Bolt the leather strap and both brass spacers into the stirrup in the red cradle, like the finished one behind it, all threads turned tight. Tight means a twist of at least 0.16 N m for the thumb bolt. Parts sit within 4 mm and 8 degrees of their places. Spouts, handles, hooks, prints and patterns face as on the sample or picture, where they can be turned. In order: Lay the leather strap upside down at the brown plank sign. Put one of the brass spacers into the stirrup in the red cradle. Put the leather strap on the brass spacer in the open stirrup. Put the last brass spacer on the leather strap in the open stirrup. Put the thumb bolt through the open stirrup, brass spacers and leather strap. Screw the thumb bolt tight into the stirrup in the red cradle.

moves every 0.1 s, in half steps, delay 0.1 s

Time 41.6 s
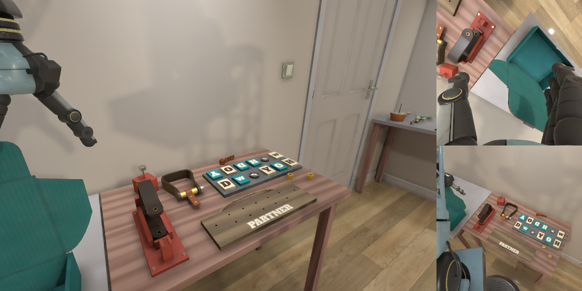C522 R419539332500600500462500408152t500408676i530590678m500590678r470590678e493383352

hold
Ri500503499r500503499
Ri500513494r500513494
Ri500520490r500520490
Ri500528482r500528482
Ri500522485r500522485
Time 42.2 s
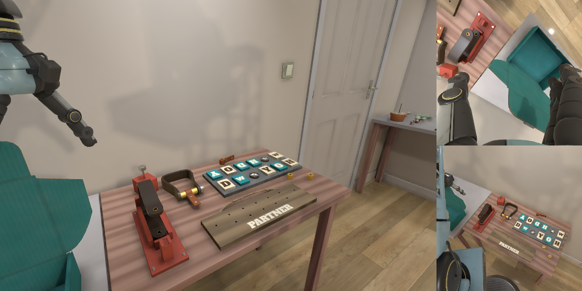C522 R419539332500600500462500408152t500408676i530609669m500590678r470609669e493383352

Ri500515489r500515489
Ri500508494r500508494
hold
hold
R507500505t500504500m500497500
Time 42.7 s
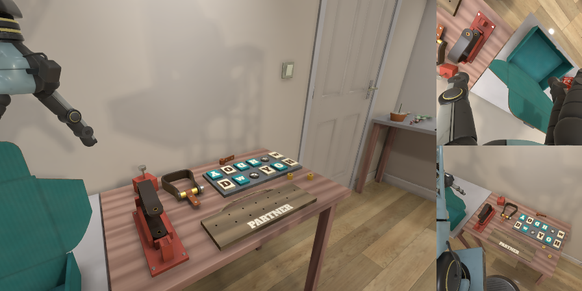C522 R419539332500600500462500408152t500407676i530624658m500590678r470624658e493383352

R516498509t500507500m500493500
R537498521500502500500t500510500m500490500
R558496532500506500500t500511500m500489500
R577496547500508500500t500510499m500490499
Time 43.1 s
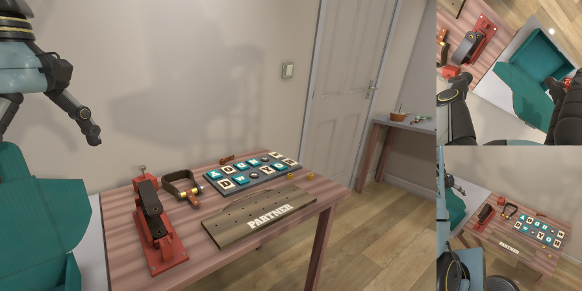C522 R426539336500600500460500408139t500417676i530623658m500580679r470623658e496379354

R588494560500508503500t500508499m500490499
R591496572502508501500t500506499m500490499
R588494580500508500500t500506500m500496500
R581496587500508500500t500507500m500496500
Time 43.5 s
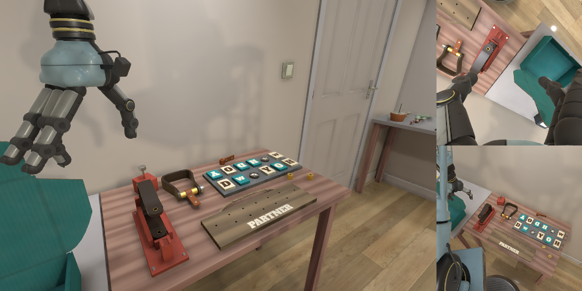C522 R443538349499600501455500411119t500426676i530623658m500568678r470623658e505371360

R573496594500508500500t500500501i500501499m500492501r500501499
R564496600500508500500t500509502i500498502m500476501r500498502
R555496603500508500500t500499500i500501498m500500501r500501498
R550498606502508501500t500503499m500506499
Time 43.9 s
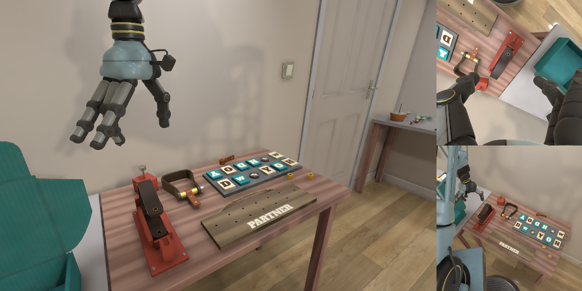C522 R456537369498600501450500413100t500431677i530622660m500554679r470622660e516367371

R546496608502508501500t500502499i500504497m500511499r500504497
R546496608502510501500t500502499m500505499e558504563
R546496608502510501500m500502500e561508563
R546498611502508501500i500502498r500502498e558508556
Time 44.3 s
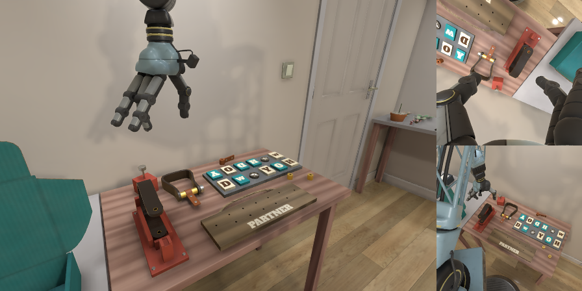C522 R465536391497600502445500417109t500432676i530624657m500565678r470624657e527368383

R544498607502508501500t500499500
R544496607502508501500
R544496607502508501500
R544496610502508501500
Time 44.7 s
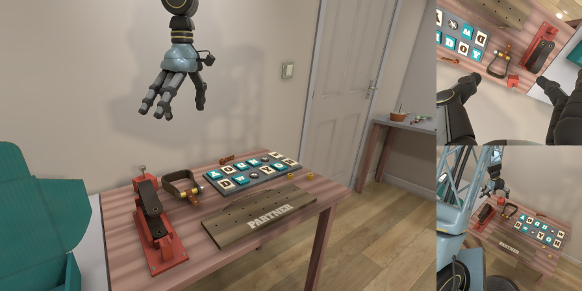C522 R474536412496600502441500420111t500432676i530625656m500566678r470625656e539370393

R544496610502508501500
R543496609502508501500
R546496608502508501500
R546496608500508503500
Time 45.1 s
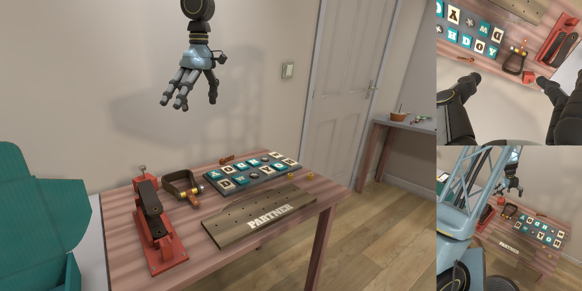C522 R483535434496600503436500423111t500432676i530625656m500566678r470625656e550374402

R546496608502508501500
R546498608502510501500
R543496609503508502500
R544498607503508502500
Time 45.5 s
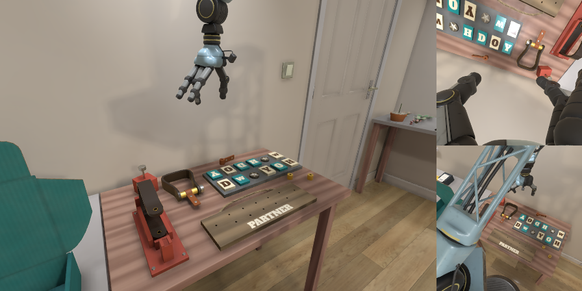C522 R492534456495600504432499427111t500432676i530625656m500566678r470625656e561380410

R544496607502508501500e547538534
R544496607502508501500e546540532
R544496610502508501500e541544532
R540496602503508502500e533542526
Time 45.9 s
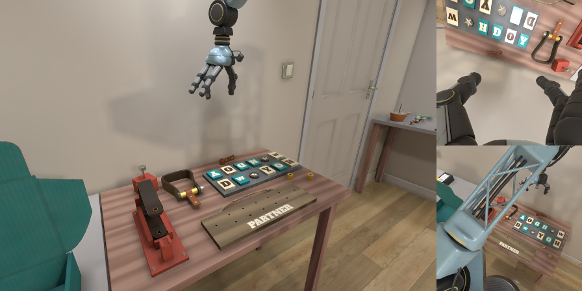C522 R501534478494600504428499431111t500432676i530625656m500566678r470625656e570388417

R537498590503508502500
R529498567502506501500
R519498546
R508498523503502500500
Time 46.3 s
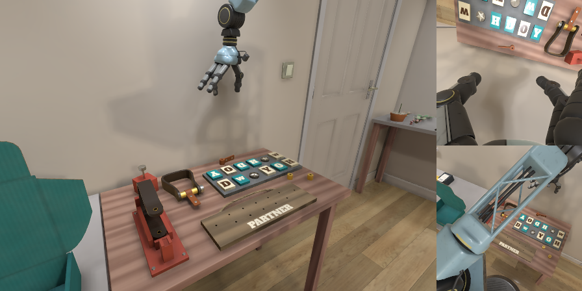C522 R507533493494600505425498434111t500432676i530625656m500566678r470625656e574395420

R503500510
R500500500
R500500500500500500500
hold
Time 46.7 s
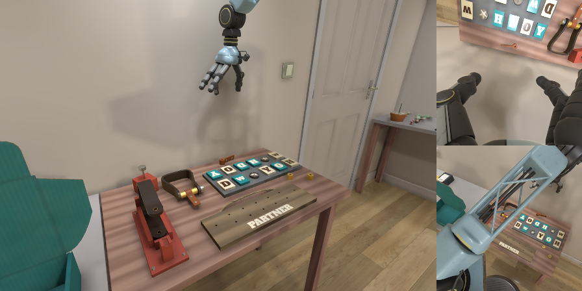C522 R507533494494600506425499434111t500432676i530625656m500566678r470625656e574395420

hold
R500500497
R500504497
R500512500e500512500
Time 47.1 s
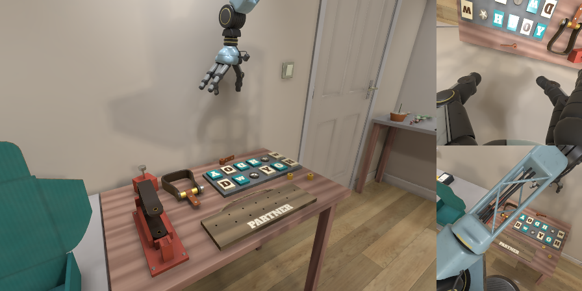C522 R507533494494600506425499434111t500432676i530625656m500566678r470625656e574395420

R500522500e500522500
R500530500e503532500
R500536500e501538498
R501546498e500546500
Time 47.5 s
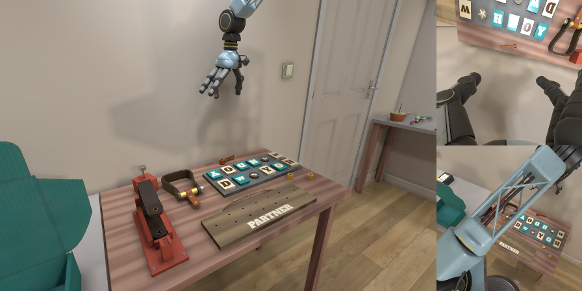C522 R507539494494600506425499434111t500432676i530625656m500566678r470625656e574401421

R498554499e499550502
R500554500e498550503
R500548500e499546502
R500542500e500542500
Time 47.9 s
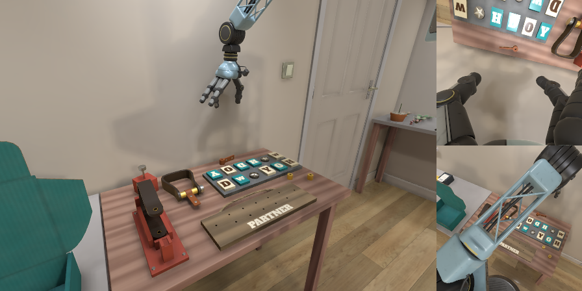C522 R507550494494600506425499434111t500432676i530625656m500566678r470625656e574411421

R500538500e501538498
R500538500e501538498
R500540500e500540500
R500538497e501538498
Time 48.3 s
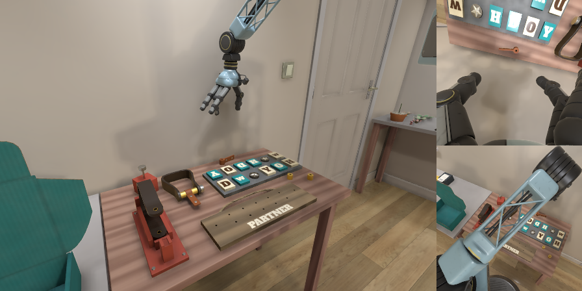C522 R507558494494600506425499434111t500432676i530625656m500566678r470625656e574419421

R500540500e500542500
R500542500e500542500
R500542500e500542500
R500542500e500540500
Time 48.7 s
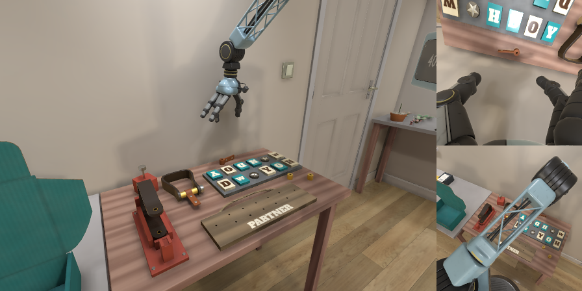C522 R507566494494600506425499434111t500432676i530625656m500566678r470625656e574428421

R500538500e501538498
R500538500e501538498
R500538500e501540498
R500544497e500544500
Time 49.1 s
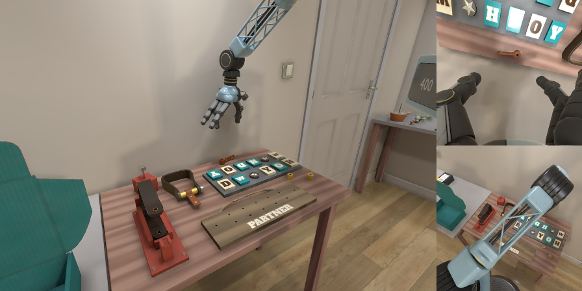C522 R507574494494600506425499434111t500432676i530625656m500566678r470625656e574436421

R500544497e500544500
R500546500e500544500
R500542500e500542500
R500540500e500540500
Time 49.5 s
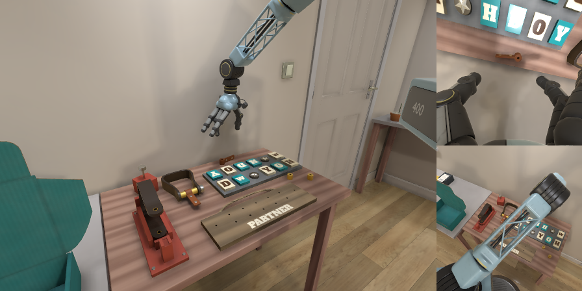C522 R507583494494600506425499434111t500432676i530625656m500566678r470625656e574445421

R500536500e501538498
R500542500e500542500
R500542500e500542500
R500540500e500540500
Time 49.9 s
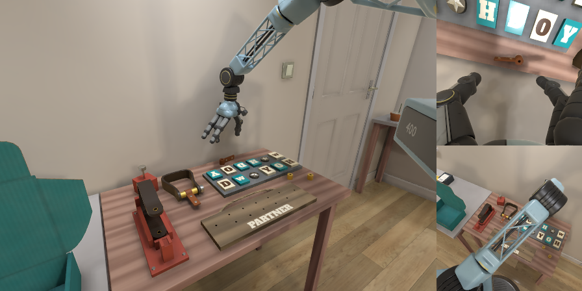C522 R507592494494600506425499434111t500432676i530625656m500566678r470625656e574453421

R500536500e501538498
R501540498e501542498
R500548500e500546500
R500546500e500544500
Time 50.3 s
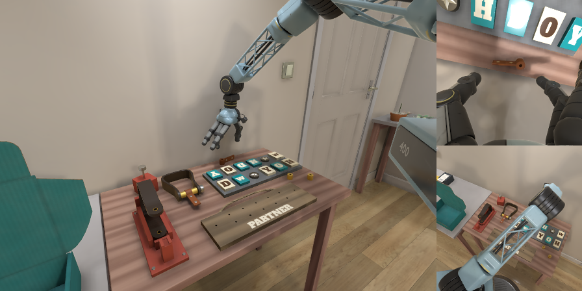C522 R507600494494600506425499434111t500432676i530625656m500566678r470625656e574461421

R498540499e500540500
R500532500e501536498
R500526500e502532497
R500518500e502522497
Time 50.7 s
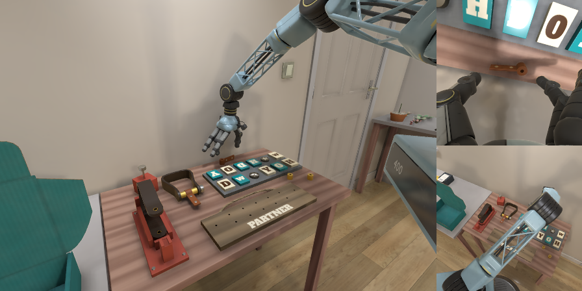C522 R507607494494600506425499434111t500432676i530625656m500566678r470625656e574469421

hold
R501502498
hold
hold
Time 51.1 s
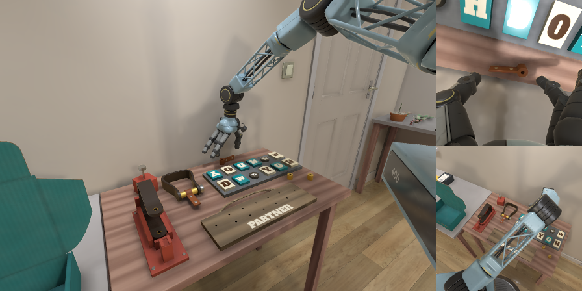C522 R507608494494600506425499434111t500432676i530625656m500566678r470625656e574470420

hold
hold
R499508502502500501500
R498518503503502502500
R497532505505502503500
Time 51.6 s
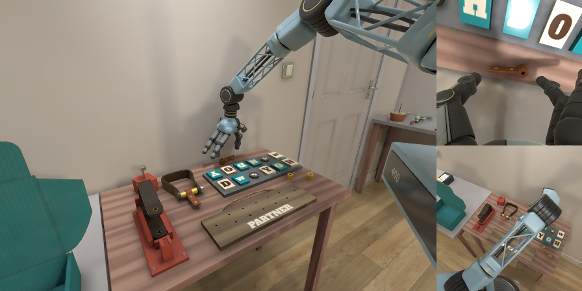C522 R507610494493600507425499434111t500432676i530625656m500566678r470625656e574471421

R497540505507502505500
R498542503
R499536502503502502500
R500528500
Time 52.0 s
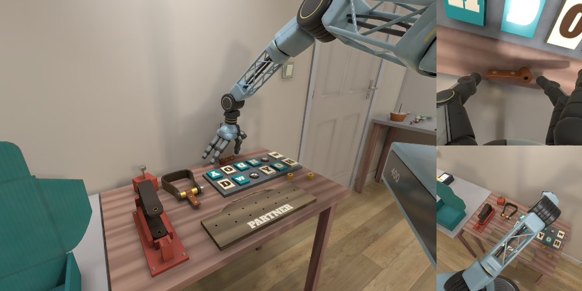C522 R507617495491599510424499435111t500432676i530625656m500566678r470625656e573475422

R500520500502500501500
R500510500
hold
hold
